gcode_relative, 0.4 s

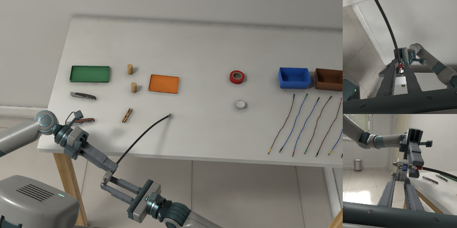R 440 -80 101, 50 86 -8, 86 -50 -1, 24. L 466 -98 147, -48 -83 -29, -14 -26 96, 23. Camera -272 -227 1383, 61 -4 -79, -2 -100 4

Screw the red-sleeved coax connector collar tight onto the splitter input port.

T1 G91 G1 X0.0 Y-0.2 Z0.0 A0.0 B0.0 C0.0 S0.1
T2 G91 G1 X-0.6 Y-1.1 Z-1.2 A31.4 B-16.4 C-4.9 S22.6
